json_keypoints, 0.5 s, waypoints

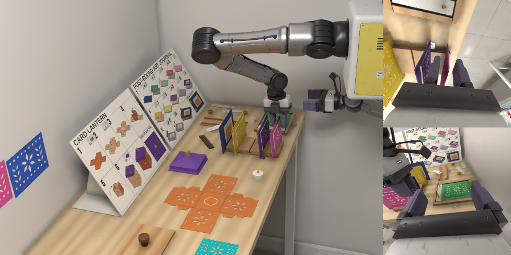R 323 250 950, 21 97 -6, 98 -21 0, 94. L 201 363 916, -2 -10 -99, -20 -97 10, 30. Base. Camera -1720 342 1937, 86 16 -47, 15 -99 -6
{"right": {"points": [297.7, 133.5, 958.0, 267.6, 262.6, 950.1, 379.0, 238.3, 950.6]}, "left": {"points": [203.5, 374.8, 1035.5, 196.2, 338.6, 918.6, 206.1, 387.1, 913.6]}, "base": [0.0, 0.0, 0.000]}

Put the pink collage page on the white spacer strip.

{"right": {"points": [297.8, 133.6, 958.0, 267.7, 262.8, 950.2, 379.1, 238.4, 950.7]}, "left": {"points": [203.7, 375.0, 1035.4, 199.4, 353.3, 917.1, 203.3, 372.8, 915.0]}}
